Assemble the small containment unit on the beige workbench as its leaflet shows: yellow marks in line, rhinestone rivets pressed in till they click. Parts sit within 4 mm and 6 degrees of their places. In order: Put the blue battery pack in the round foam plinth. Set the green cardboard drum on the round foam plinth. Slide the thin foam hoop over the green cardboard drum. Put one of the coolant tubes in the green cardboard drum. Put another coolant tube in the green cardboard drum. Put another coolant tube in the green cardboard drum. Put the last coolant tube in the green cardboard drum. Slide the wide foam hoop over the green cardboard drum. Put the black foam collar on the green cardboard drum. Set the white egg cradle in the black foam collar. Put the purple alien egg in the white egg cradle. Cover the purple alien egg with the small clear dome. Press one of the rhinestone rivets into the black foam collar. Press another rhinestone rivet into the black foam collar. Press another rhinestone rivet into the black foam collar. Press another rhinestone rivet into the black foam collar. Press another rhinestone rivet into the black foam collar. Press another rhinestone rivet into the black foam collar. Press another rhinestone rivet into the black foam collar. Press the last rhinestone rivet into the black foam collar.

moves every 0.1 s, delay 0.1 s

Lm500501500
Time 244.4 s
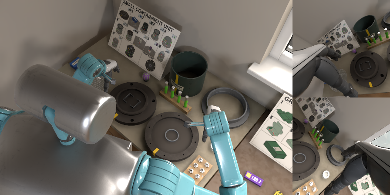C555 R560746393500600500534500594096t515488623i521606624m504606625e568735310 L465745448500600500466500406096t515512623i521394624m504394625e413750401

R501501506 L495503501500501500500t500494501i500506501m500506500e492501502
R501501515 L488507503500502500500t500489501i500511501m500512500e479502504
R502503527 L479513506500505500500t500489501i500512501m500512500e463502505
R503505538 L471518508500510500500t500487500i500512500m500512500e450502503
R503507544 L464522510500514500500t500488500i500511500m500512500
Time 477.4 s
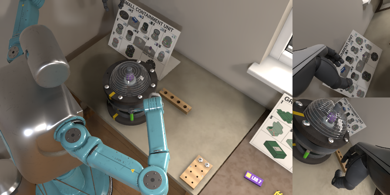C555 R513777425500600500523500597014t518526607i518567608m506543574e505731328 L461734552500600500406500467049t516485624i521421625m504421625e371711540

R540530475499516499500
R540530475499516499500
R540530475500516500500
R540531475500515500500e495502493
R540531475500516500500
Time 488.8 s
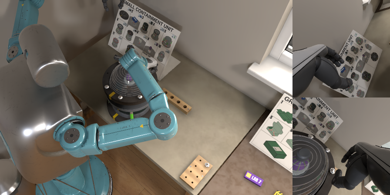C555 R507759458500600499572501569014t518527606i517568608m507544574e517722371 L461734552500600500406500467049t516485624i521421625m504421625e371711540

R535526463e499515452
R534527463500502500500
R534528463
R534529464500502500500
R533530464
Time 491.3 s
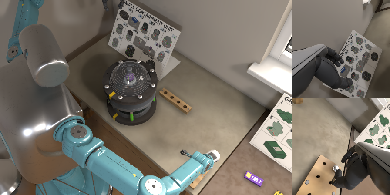C555 R572820386500600499579500561014t518527606i517568608m507544574e504742328 L461734552500600500406500467049t516485624i521421625m504421625e371710540

R499515501
R500514500
R500509500
hold
hold
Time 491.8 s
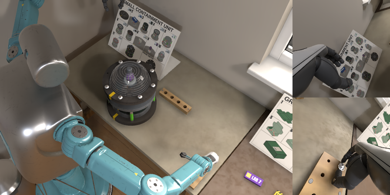C555 R572826386500600500579500561014t518527606i517568608m507544574e505744330 L461734552500600500406500467049t516485624i521421625m504421625e371710540

Rt500502500i501497500
Rt500504500i501495500
Rt500504500
Rt500503500i500495500
Rt500502500i500495500
Rt500498499i500499499
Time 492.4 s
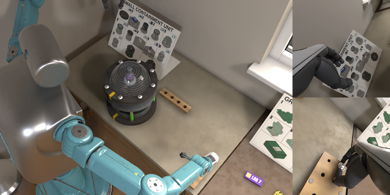C555 R572826386500600500579500561008t518530607i518562608m507544574e505744330 L461734552500600500406500467049t516485624i521421625m504421625e371710540

Rt500501498i501498498m500500498
Rm500500497
Rt500504499i500497499m500500497
Rm500500497
R500498500m500500497
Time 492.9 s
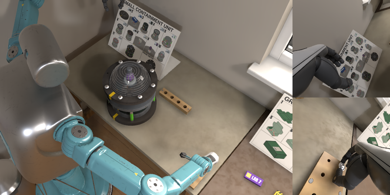C555 R572826386500600500579500561007t518530606i518562607m507544571e505744330 L461734552500600500406500467049t516485624i521421625m504421625e371710540

R500491500m500500497
R498481501i501496499m500500497
R492473506
R485468513500499501500m500500497
R476466520500496501500
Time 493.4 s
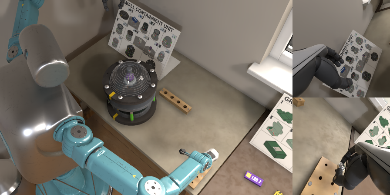C555 R569816389500600500579500562007t518531606i518562608m507544566e503740326 L461734552500600500406500467049t516485624i521421625m504421625e371710540

R470466525500493500500
R466467527500492500500
R466467528500492500500
R465469528500492501500
R465469528500492501500
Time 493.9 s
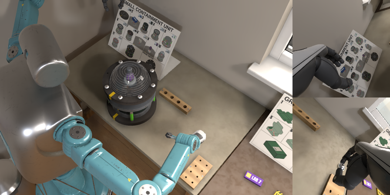C555 R552798403500600500570500572007t518531606i518562608m507544565e501736323 L461734552500600500406500467049t516485624i521421625m504421625e371710540

R464469528500491500500e504491504
R464470529500491500500e506492507
R465470529500492501500
R464470529500492501500
R464470529501492501500
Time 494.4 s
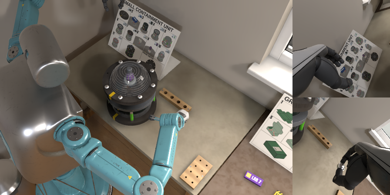C555 R535784417500600500560500580007t518531606i518562608m507544565e503733325 L461734552500600500406500467049t516485624i521421625m504421625e371711540

R464471530501492500500
R464472530500492500500
R463473530500492500500
R463473530500492501500e514487531
R462474530500492501500e513484533
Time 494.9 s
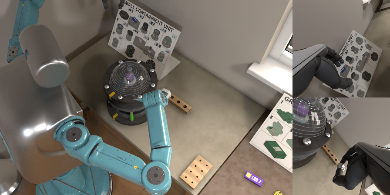C555 R516769433501600501547499588007t518531606i518562608m507544565e510730336 L461734552500600500406500467049t516485624i521421625m504421625e371711540

R462475531500491500500e511482538
R461476531500491500500
R461478531500492500500
R460481532500492500500
R460483533501492500500
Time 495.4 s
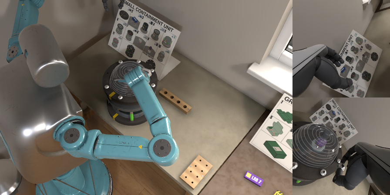C555 R494755451501600500532499595007t518531606i518562608m507544565e516720362 L461734552500600500406500467049t516485624i521421625m504421625e371710540

R459485533501492501500e497484548
R458489534501492501500e494483547
R458495534500492500500e491487549
R458501534500492500500
R459507533501492500500
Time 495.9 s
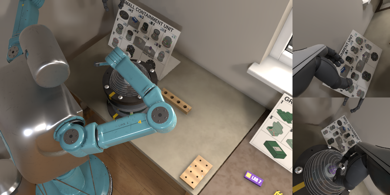C555 R475751467501600500520500598007t518531606i518562608m507544565e515713382 L461734552500600500406500467049t516485624i521421625m504421625e371711540

R461518531501492500500
R465528528501492500500
R473536522501493500500
R481539516501494501500e494521520
R489535508e497518511
